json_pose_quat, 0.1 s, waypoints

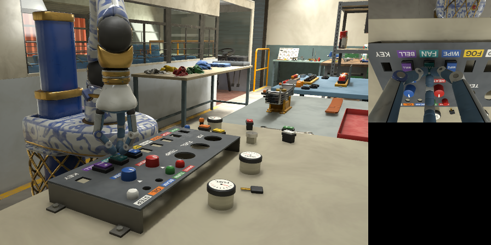R 378 -307 84, 0 -1 -100, 51 86 -1, 6, tips 0 -13 146, 9 5 146, -9 5 146. Base. Camera 847 -855 322, -46 85 -24, 88 48 1
{"arm": {"position": [0.378, -0.307, 0.084], "rotation": [0.001, -0.266, -0.964, 0.003], "gripper": 0.006, "thumb": [0.000, -0.013, 0.146], "index": [0.009, 0.005, 0.146], "middle": [-0.009, 0.005, 0.146]}, "base": [0.000, 0.000, 0.000]}

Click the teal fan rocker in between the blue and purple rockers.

{"arm": {"position": [0.379, -0.307, 0.078], "rotation": [-0.006, -0.265, -0.964, 0.004], "gripper": 0.004, "thumb": [0.000, -0.013, 0.147], "index": [0.010, 0.005, 0.147], "middle": [-0.009, 0.005, 0.147]}}
